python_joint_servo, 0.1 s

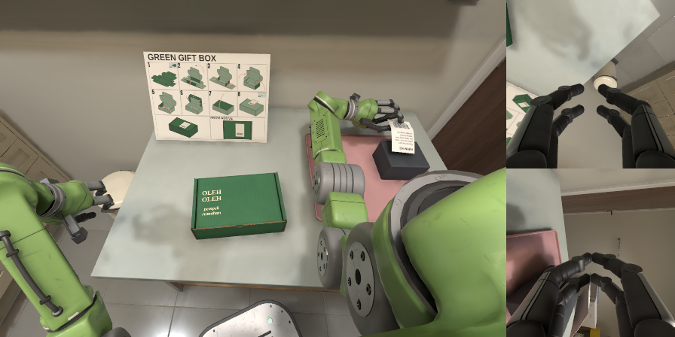R joints 29 23 46 23 -47 -104 120, 457 -685 140, -40 -90 -17, -8 -16 98, 0, tips 18 -4 147, 18 9 146, -18 5 147, -18 -7 146. L joints 7 -27 79 86 66 -146 -22, 500 220 140, 44 -6 -89, -18 97 -15, 20, tips 19 18 147, 18 -18 146, -18 -18 146, -18 18 147. Torso joints 602. Base. Head -23 53. Camera 102 -30 640, 56 -24 -80, -39 -92 0
right.servo_j([0.501, 0.407, 0.810, 0.396, -0.824, -1.810, 2.088])
right.gripper.move(0.000)
right.move_thumb(0.018, -0.004, 0.147)
right.move_index(0.018, 0.009, 0.146)
right.move_middle(-0.018, 0.005, 0.147)
right.move_ring(-0.018, -0.007, 0.146)
left.servo_j([0.124, -0.477, 1.383, 1.501, 1.148, -2.552, -0.377])
left.gripper.move(0.020)
left.move_thumb(0.019, 0.018, 0.147)
left.move_index(0.018, -0.018, 0.146)
left.move_middle(-0.018, -0.018, 0.146)
left.move_ring(-0.018, 0.018, 0.147)
torso.move(0.602)
base.move(0.000, 0.000, 0.000)
head.move(-0.401, 0.921)

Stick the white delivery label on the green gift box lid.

right.servo_j([0.480, 0.409, 0.846, 0.416, -0.802, -1.857, 2.057])
right.move_thumb(0.018, 0.000, 0.145)
right.move_index(0.018, 0.004, 0.144)
right.move_middle(-0.018, 0.000, 0.144)
right.move_ring(-0.018, -0.002, 0.144)
left.move_thumb(0.019, 0.017, 0.147)
left.move_middle(-0.018, -0.017, 0.147)
